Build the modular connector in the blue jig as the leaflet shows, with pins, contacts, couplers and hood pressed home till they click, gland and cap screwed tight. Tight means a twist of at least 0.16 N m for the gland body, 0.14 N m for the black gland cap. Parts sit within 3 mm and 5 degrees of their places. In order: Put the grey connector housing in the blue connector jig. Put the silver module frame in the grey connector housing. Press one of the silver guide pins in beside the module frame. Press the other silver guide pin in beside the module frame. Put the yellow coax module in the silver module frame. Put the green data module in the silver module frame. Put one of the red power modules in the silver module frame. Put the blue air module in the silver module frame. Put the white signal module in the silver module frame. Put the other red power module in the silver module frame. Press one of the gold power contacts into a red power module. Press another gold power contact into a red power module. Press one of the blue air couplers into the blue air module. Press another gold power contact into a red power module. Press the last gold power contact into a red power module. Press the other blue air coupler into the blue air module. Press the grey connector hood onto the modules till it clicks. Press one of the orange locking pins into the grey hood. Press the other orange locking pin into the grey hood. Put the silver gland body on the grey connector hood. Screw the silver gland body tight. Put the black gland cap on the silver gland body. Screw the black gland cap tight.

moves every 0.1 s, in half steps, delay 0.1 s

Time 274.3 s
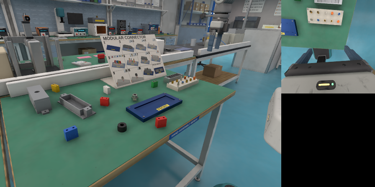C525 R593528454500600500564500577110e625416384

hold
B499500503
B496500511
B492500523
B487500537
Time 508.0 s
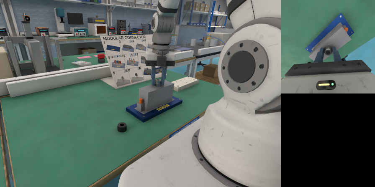C525 R519558403500600501599500486028e533424350

R500500498502612502500
R500500498502612502500
R500500500502612502500
R500500500502612502500
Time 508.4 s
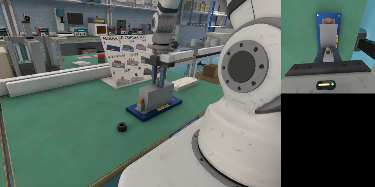C525 R519558403500600501559500419028e533424350

R500500500502612502500
R500500500502612502500
R500500500502612502500
R500500500502612502500
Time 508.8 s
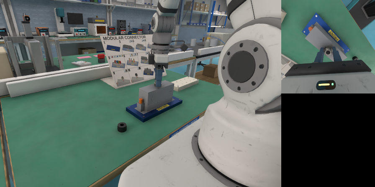C525 R519558403500600500473500404028e533424350

R500500500502612502500
R500500500502614502500
R500500500502606502500
R500498500502568500500
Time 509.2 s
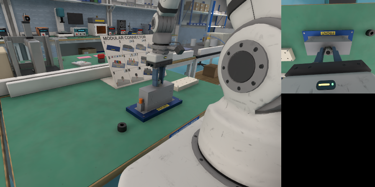C525 R519558403500600500418500443028e533424350

R500498500502526500500
hold
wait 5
R500496500502500500513
hold
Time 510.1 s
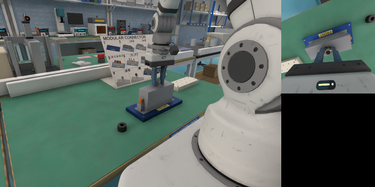C525 R519558403500600500412500453028e533424350

hold
hold
hold
hold
R502500498500478500500
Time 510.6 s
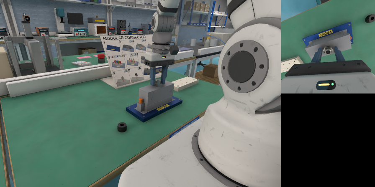C525 R519558403500600501412501453041e533424350

R502500498500438500500
R500500500500406500500
R500500500500394498500
R500500500500394498500
